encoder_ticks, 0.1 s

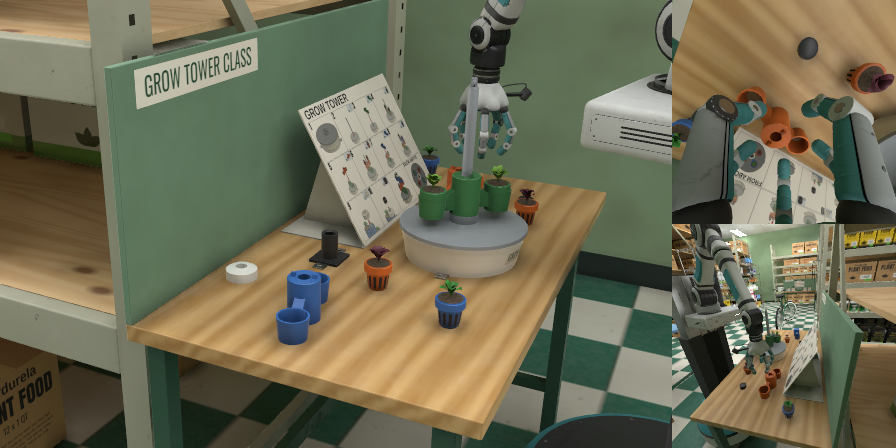R joints 15 37 113 1 30 -102, 524 -121 134, -1 1 -100, 6 100 1, 75, tips 0 -45 147, 44 -14 146, 27 37 147, -27 37 147, -43 -14 146. Torso joints 713. Base. Camera -341 1500 655, 58 -73 -37, -78 -62 2
2218,2473,3331,2059,2394,882,75,0,-45,147,44,-14,146,27,37,147,-27,37,147,-43,-14,146,713,0,0,2048

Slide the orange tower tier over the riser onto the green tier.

2246,2536,3252,2051,2402,815,75,0,-46,147,44,-15,146,27,37,147,-27,37,147,-44,-14,146,713,0,0,2048
